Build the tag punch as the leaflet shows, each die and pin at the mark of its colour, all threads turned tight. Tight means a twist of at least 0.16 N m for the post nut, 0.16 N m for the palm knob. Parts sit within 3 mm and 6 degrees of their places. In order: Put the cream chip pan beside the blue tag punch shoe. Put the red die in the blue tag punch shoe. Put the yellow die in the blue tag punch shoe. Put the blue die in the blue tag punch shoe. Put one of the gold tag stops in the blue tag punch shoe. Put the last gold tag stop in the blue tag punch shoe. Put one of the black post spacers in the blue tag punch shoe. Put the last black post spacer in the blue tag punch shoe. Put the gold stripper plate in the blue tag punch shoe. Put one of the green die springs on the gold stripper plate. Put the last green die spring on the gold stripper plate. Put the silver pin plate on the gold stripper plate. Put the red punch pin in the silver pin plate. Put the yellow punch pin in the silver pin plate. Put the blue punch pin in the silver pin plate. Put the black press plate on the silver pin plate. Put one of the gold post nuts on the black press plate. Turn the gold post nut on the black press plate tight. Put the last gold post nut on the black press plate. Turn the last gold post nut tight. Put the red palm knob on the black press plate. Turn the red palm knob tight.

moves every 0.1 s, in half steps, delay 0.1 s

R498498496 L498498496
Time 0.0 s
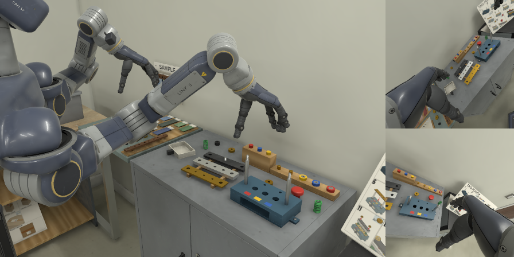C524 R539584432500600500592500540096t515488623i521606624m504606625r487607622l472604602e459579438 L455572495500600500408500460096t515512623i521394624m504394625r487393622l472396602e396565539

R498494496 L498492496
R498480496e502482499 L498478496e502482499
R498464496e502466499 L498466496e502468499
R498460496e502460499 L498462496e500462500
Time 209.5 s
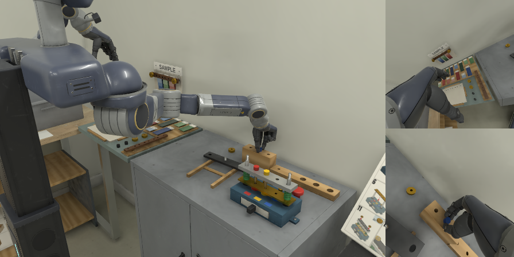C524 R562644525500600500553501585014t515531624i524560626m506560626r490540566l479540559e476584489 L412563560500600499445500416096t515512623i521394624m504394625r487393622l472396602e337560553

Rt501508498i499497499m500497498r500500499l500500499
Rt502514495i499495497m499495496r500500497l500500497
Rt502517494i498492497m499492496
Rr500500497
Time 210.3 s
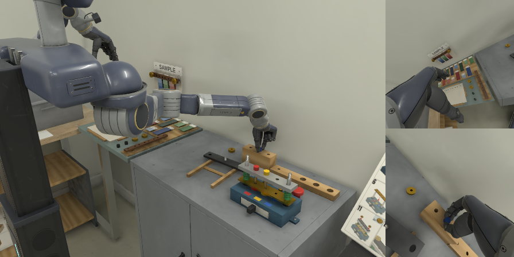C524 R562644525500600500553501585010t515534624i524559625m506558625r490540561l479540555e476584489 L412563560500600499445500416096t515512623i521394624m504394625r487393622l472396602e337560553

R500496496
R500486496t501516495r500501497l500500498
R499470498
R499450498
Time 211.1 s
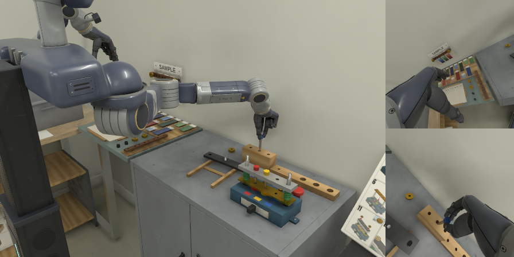C524 R562627521500600500552500585010t515533624i524558625m506558625r490541557l478541552e475577491 L412564560500600499445499416096t515512623i521394624m504394625r487393622l472396602e337560553

R499464408500490500500
R500476398500488500500e524488494
R499482396500488500500e534484491
R498484397499490503500
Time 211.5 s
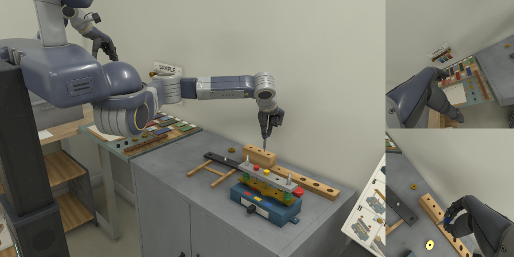C524 R562619502501600500545500589010t514533624i524558625m506558625r490543556l478542551e478572490 L412563560500600499445500416096t515512623i521394624m504394625r487393622l472396602e337560553

R498486397499490503500
R499486396500490500500
R499486394500490500500e553492476
R499486394498488501500e558490472
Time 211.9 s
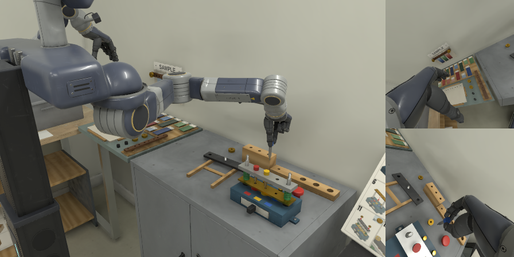C524 R562617482501600500539500592010t514533624i524558625m506558625r490543556l478542551e486571487 L412563560500600499445499416096t515512623i521394624m504394625r487393622l472396602e337560553

R499488399498488501500e561498466
R500492410501492502500e555494467
R498498424501494502500e546472471
R499504446498494501500e528466481
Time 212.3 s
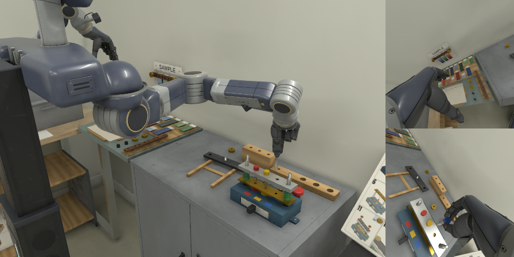C524 R561614459500600500532500595010t514533624i524558625m506558625r490543556l478542551e498569481 L412563560500600499445500416096t515512623i521394624m504394625r487393622l472396602e337560553

R498506467e518474486
R499506485e508486494
R499502494500500500500e504492495
Re500500500
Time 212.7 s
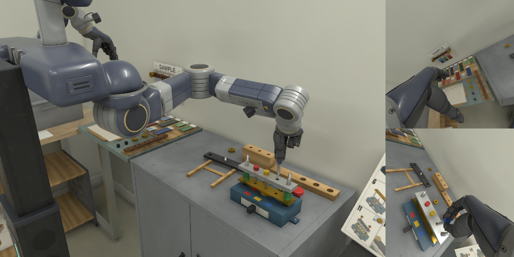C524 R561615453500600500529500596010t514533624i524558625m506558625r490543556l478542551e503563478 L412563560500600499445500416096t515512623i521394624m504394625r487393622l472396602e337560553

R499498498
hold
hold
hold
R497502499504500498500
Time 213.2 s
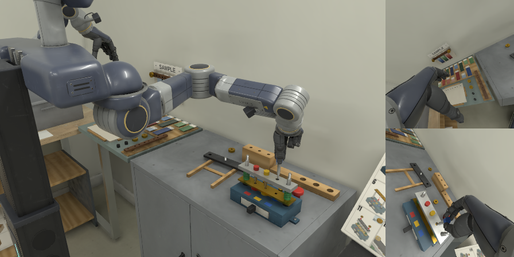C524 R561615453500600500529500596010t514533624i524558625m506558625r490543556l478542551e503563477 L412563560500600499445500416096t515512623i521394624m504394625r487393622l472396602e337560553

R496506497505500497500
R496512497
R498518496502500499500
R499524498
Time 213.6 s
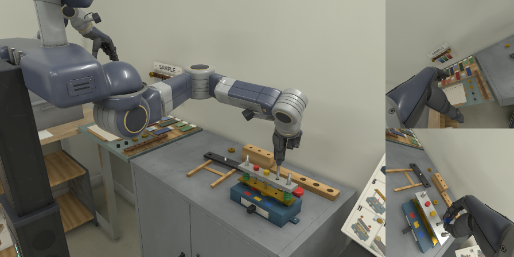C524 R561617453501600502529498596010t514533624i524558625m506558625r490543556l478542551e503564477 L412563560500600499445500416096t515512623i521394624m504394625r487393622l472396602e337560553

R499526498
R499530498e500512500
R501532497e502508499
R499530498
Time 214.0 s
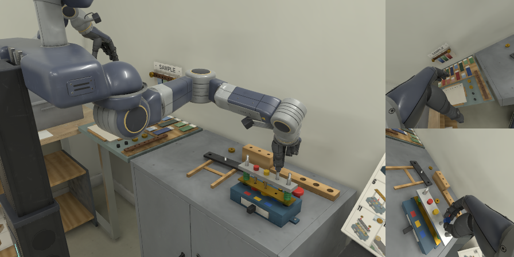C524 R561623453502600502529497596010t514533624i524558625m506558625r490543556l478542551e503567477 L412563560500600499445500416096t515512623i521394624m504394625r487393622l472396602e337560553

R498524496
R498512496t503516494m500493497
R499504498
R499500498
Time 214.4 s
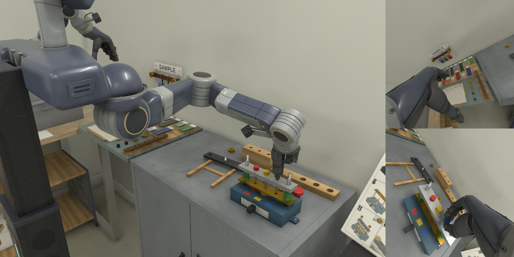C524 R561629453502600502529497596010t515533624i524558625m506558625r490543556l478542551e504569477 L412563560500600499445500416096t515512623i521394624m504394625r487393622l472396602e338560554

hold
hold
R499504498
R499508498
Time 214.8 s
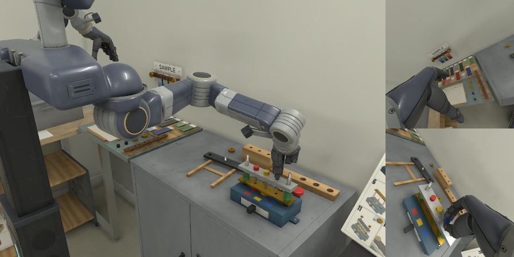C524 R561629453502600502529497596010t515534624i524558625m507558625r490543556l478542551e504569477 L412563560500600499445500416096t515512623i521394624m504394625r487393622l472396602e337560554

R499508498
R499506498
hold
hold
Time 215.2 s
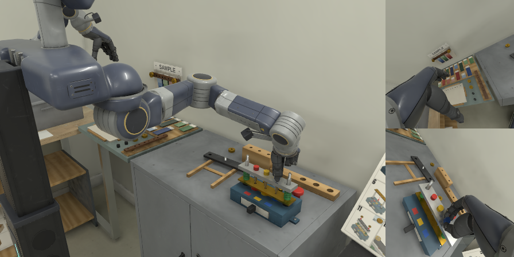C524 R561631453502600502529497596010t515534624i524558625m507558625r490543556l478542551e504570477 L412563560500600499445500416096t515512623i521394624m504394625r487393622l472396602e338560554

hold
Rt501508498i499495498m500497499
Rt500499500i500499500m500499500
Rt500498500i500502500m500502500
Rt500498500i500503500m500503500
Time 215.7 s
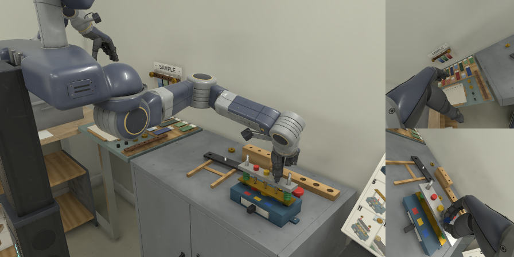C524 R561631453502600502529497596012t515532624i524559626m507558625r490543556l478542551e504570477 L412563560500600499445500416096t515512623i521394624m504394625r487393622l472396602e337560554

Rt500497500i500504500m500504500
Rt500495500i500507500m500507500r500499502l500499501
Rr500497503l501498505
Rt500498500r500498506l500498503
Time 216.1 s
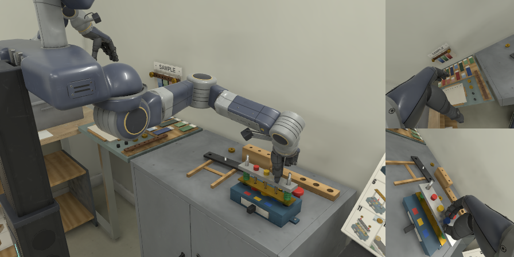C524 R561631453502600502529497596022t515528624i524564626m507564625r490542557l478542551e504570477 L412563560500600499445500416096t515512623i521394624m504394625r487393622l472396602e337560554

Rr500499504l501498506
hold
Rr500501504l501499504
hold
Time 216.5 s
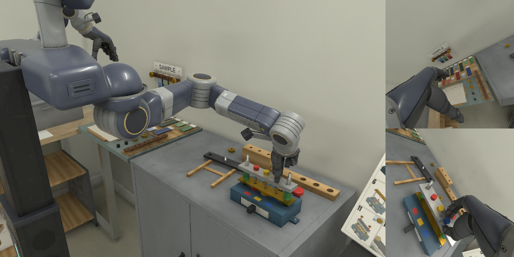C524 R561631453502600502529497596026t515527624i524567626m507567625r490541562l479539558e504570477 L412563560500600499445500416096t515512623i521394624m504394625r487393622l472396602e337560554

Rr500500502
Rr500500502l500500501
Rr500499501
R499488498t500491500i500509500m500509500
R499466498t500487500i500513500m500513500r500499501
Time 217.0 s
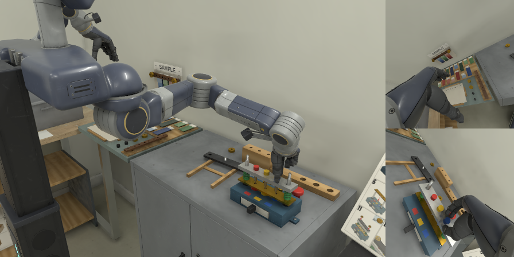C524 R561630453502600502529497596026t515526624i524567626m507567625r490541565l479539560e504570477 L412563560500600499445500416096t515512623i521394624m504394625r487393622l472396602e337560554

R491452516500504500500
R479448545501510502500e456468532
R467456570500512500500e432466543
R459474585498514501500e411476549
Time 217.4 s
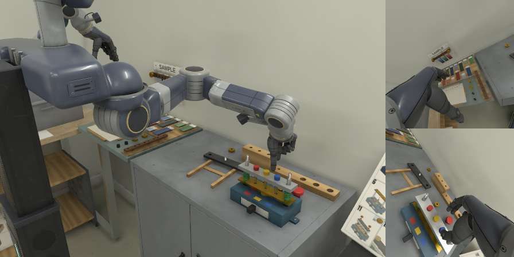C524 R558620460501600502534497594051t515514624i524580626m507580625r490540566l479539560e499566481 L412563560500600499445500416096t515512623i521394624m504394625r487393622l472396602e337560553

R456488593498514501500e403492544
R459494594500514500500e400494537
R458500592500516500500e401502527
R458500592500516500500e398502520
